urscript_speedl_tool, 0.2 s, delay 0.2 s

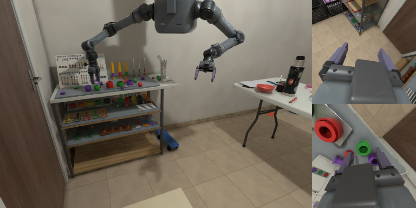R -503 412 1381, 0 100 0, -26 0 -97, 69. L 306 302 1072, -31 62 -72, -92 0 40, 94. Base. Camera 1326, 0 41 91, 100 0 0

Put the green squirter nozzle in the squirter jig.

speedl(in_tool([0.000, 0.000, 0.028, -0.04, 0.01, 0.00]), a=5) # right
rq_move(69) # right
speedl(in_tool([0.000, 0.000, 0.000, 0.00, 0.00, 0.00]), a=5) # left
rq_move(0) # left
set_base([0.000, 0.000, 0.00])
